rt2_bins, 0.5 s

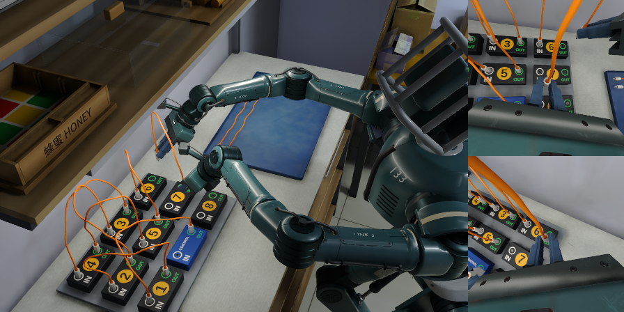R 713 -210 963, 61 20 -77, 34 -94 1, 12. L 623 -74 961, 55 -33 -77, -51 -86 0, 13. Base. Camera 455 871 1882, 3 -76 -65, -100 -4 0

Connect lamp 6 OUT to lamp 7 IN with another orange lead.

0 138 130 112 128 128 128 255 146 124 112 128 128 128 255 128 128 128
